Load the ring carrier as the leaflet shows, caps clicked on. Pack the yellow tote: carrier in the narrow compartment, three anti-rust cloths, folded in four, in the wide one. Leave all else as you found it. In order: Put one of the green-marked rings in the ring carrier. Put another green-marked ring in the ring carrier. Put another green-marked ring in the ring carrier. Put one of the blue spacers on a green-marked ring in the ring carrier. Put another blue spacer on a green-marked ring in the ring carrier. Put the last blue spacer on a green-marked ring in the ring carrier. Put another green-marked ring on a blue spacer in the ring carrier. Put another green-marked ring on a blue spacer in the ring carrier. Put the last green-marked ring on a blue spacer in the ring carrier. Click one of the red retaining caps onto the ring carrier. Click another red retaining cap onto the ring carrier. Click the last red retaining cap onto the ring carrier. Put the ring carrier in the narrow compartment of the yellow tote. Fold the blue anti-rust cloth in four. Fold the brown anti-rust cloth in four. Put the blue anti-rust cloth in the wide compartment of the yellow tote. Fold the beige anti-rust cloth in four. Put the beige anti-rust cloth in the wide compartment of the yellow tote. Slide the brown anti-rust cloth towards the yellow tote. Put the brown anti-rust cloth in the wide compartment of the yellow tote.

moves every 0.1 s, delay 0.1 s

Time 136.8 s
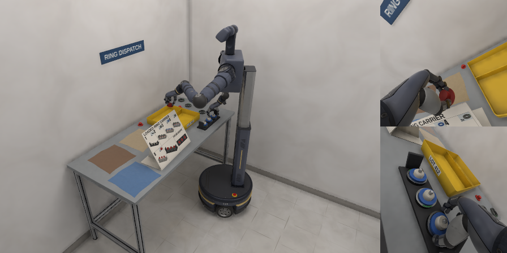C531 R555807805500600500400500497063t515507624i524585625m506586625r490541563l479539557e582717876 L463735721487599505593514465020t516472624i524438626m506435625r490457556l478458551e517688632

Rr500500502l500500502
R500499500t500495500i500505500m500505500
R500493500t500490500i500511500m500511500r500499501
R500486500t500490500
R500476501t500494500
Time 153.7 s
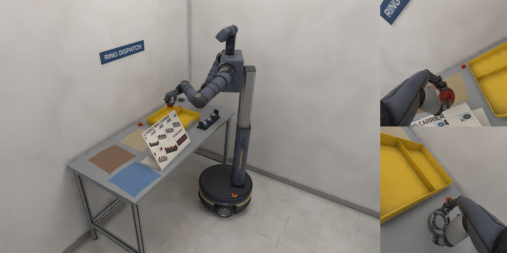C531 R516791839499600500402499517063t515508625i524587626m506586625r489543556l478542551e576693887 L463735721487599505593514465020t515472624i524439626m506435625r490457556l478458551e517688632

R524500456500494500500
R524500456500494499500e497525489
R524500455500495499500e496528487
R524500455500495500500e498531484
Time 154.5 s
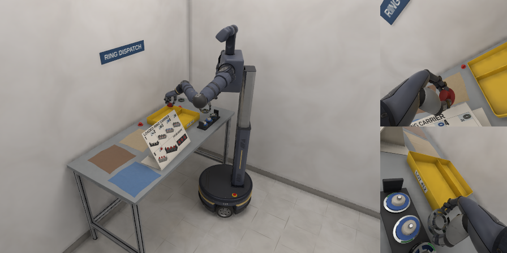C531 R537791800500600500400500502063t515508625i524587626m506586625r489543556l478542551e575717876 L463735721487599505593514465020t516472624i524439626m506436625r490457556l478458551e517688632

R516509471499496500500
R509512484
R503513494
R500508500
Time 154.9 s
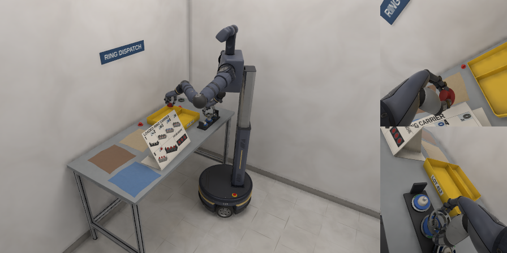C531 R544795788500600500400500497063t515508625i524587626m506586625r489543556l478542551e576727867 L463735721487599505593514465020t516472624i524439626m506436625r490457556l478458551e517688632

hold
hold
hold
R500500500 Lt500488497
R500502500
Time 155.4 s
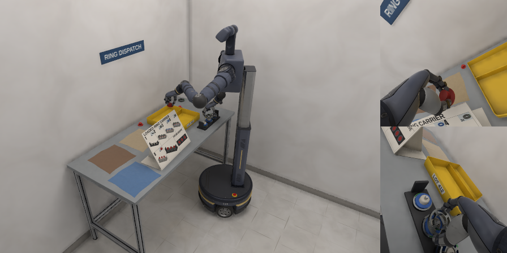C531 R544797788500600500400500497063t515508625i524587626m506586625r489543556l478542551e577727867 L463735721487599505593514465020t516472624i524439626m506436625r490457556l478458551e517688632

R500504500501500500500
R500505500
R500505501
R500505500
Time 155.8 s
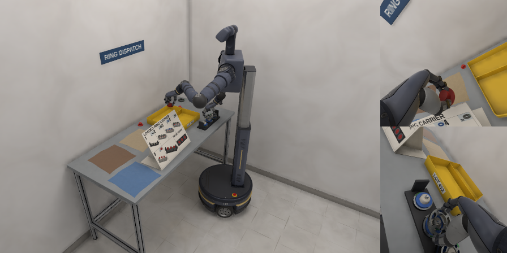C531 R544799788500600500400500497063t515508625i524587626m506586625r489543556l478542551e577728866 L463735721487599505593514465020t516472624i524439626m506435625r490457556l478458551e517688632

R500505500
R500505500
R500505500
R500505500
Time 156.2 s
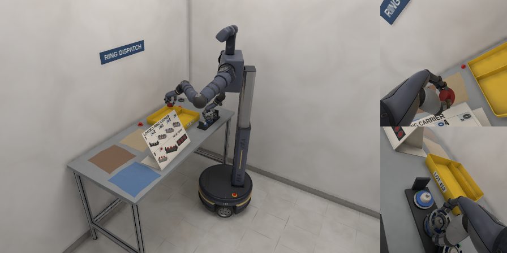C531 R544801788500600500400500497063t515508625i524587626m506586625r489543556l478542551e577728866 L463735721487599505593514465020t516472624i524439626m506435625r490457556l478458551e517688632

R500505500
R501505500
R501505500
R500505500e496501499
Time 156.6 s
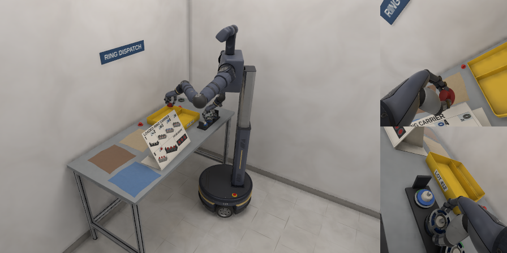C531 R544804788500600500400500497063t515508625i524587626m506586625r489543556l478542551e577729865 L463735721487599505593514465020t516472624i524439626m506435625r490457556l478458551e517688632

R500504500
R500504500
R500499500
hold
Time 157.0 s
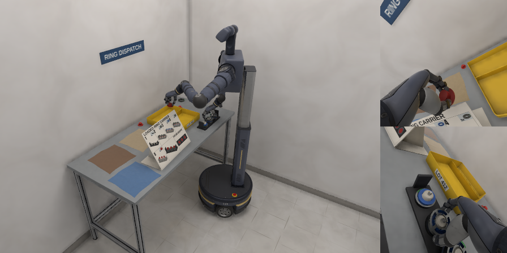C531 R544805788500600500400500497063t514507625i524586626m506585625r489543556l478542551e576729865 L463735721487599505593514465020t516472624i524439626m506435625r490457556l478458551e517688632

hold
hold
hold
hold
Rt501509500i499496500m500495500
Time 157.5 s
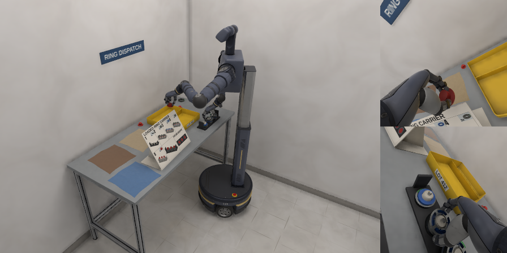C531 R544805788500600500400500497063t514507625i524586626m506585625r489543556l478542551e576729865 L463735721487599505593514465020t516472624i524439626m506435625r490457556l478458551e517688632

Rt499500500i500499500m500499500
Rt500499500i500502500m500501500
Rt500498500i500503500m500503500
Rt500497500i500504500m500504500
Rt500494500i500505500m500507500r500499502l500499501
